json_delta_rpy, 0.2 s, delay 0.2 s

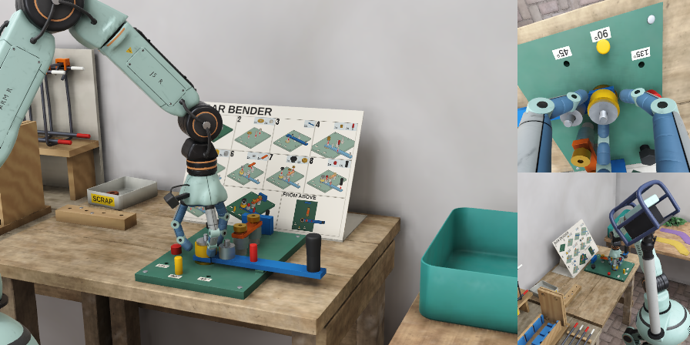R 319 -270 35, -1 -1 -100, 69 73 -1, 52, tips 0 -34 146, 30 17 146, -30 17 146. Base. Camera -929 -970 570, 88 41 -26, 42 -91 -2

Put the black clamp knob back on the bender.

{"arm": {"position": {"x": 0.1, "y": 0.0, "z": 15.8}}}
